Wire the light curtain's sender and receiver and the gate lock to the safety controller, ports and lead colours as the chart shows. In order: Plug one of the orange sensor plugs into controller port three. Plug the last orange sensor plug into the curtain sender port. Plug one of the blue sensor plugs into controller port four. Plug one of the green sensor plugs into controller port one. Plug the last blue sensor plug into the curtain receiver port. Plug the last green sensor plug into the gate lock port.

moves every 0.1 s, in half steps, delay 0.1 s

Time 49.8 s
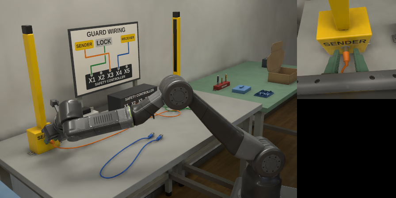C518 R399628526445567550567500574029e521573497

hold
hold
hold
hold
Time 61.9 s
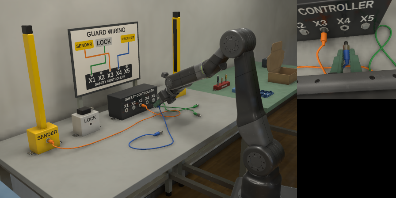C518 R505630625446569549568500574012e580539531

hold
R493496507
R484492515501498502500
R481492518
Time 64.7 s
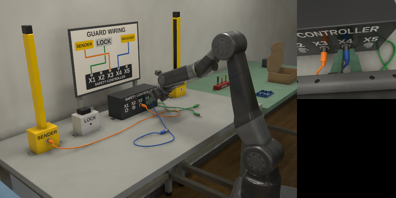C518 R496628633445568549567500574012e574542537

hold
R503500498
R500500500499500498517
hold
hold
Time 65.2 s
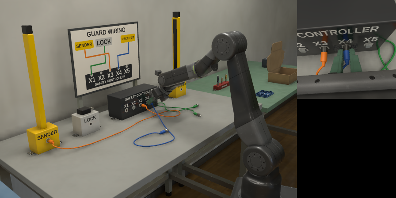C518 R496628633445568549567500575012e574542537

hold
hold
hold
hold
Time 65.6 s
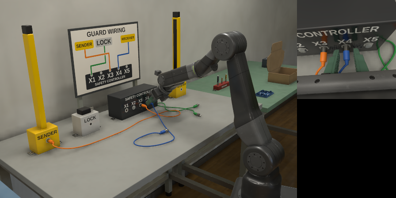C518 R496628633445568549567500574029e573542538

hold
R514478488
R527460480500504500500
R533458481500516500500
R533472488500528500500
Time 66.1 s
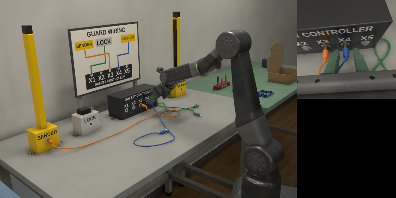C518 R501622630448568551570500571029e578539533

R534478494501536502500
R540478495503538501500
R544484497503538501500
R547486502501538502500
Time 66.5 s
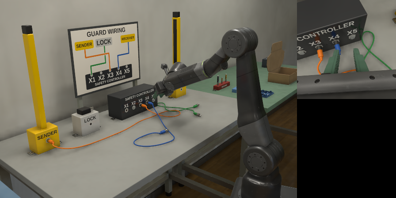C518 R509618629464568564587500550029e581538528

R549492506501538502500
R549496509501540502500
R549500509500540500500
R549502509500538500500
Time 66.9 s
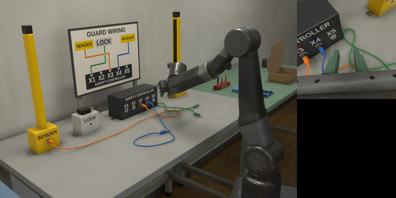C518 R518617631480567571597500526029e583537527

R549502509502538499500
R550504510502538499500
R547506510500538500500
R549508509500538500500
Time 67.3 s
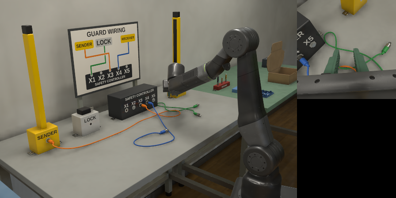C518 R530619633504567574600500495029e581538529

R548508507502538499500
R547508505502538499500
R547510505500540500500
R547512505500538500500
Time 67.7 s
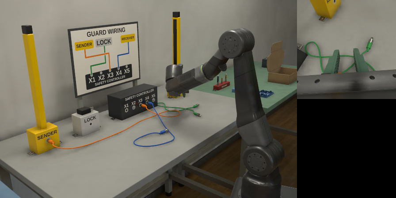C518 R540621635525567570594500467029e577539533

R545514506502538499500
R544516505502538499500
R540518502502536499500
R534518501500532500500
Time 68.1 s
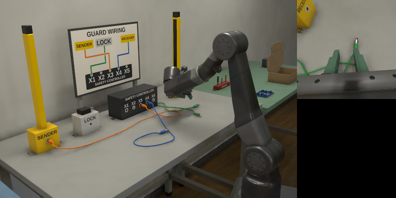C518 R549624636543566561582500442029e573542538

R527514501500526500500
R522510500500520500500
R513506498500512500500
hold
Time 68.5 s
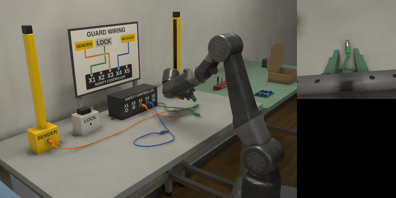C518 R554627637552566554572500430029e571544542

hold
R511510505
R520524513
R524534518
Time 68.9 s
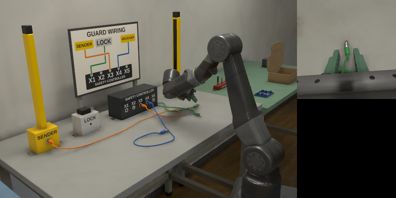C518 R556630638552566554572500430029e571545543

R522536515
R514532510
R509522506
R506512501502500499500
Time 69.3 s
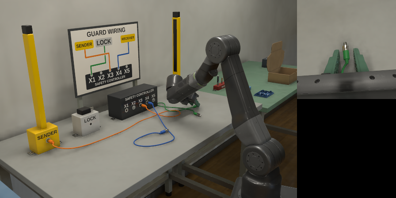C518 R559637641552566554572500430029e570546547

hold
hold
R502498499500500500471
hold
hold
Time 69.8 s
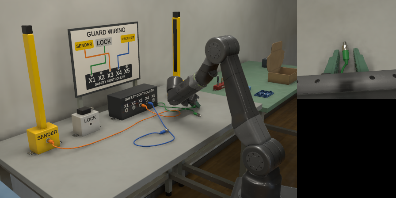C518 R559637641553566554572500430029e569547548

hold
hold
hold
hold
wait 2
